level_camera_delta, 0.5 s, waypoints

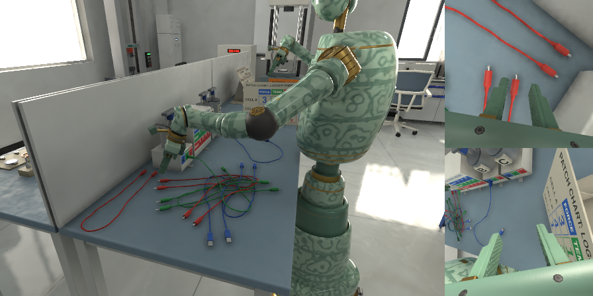R 289 186 1567, -51 75 -41, 3 49 87, 50. L -214 438 824, -42 91 -3, -11 -2 99, 30. Base. Camera 499, 0 40 92, 100 -1 0

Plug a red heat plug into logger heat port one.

R500500500 L503546499500496499495 B500500500
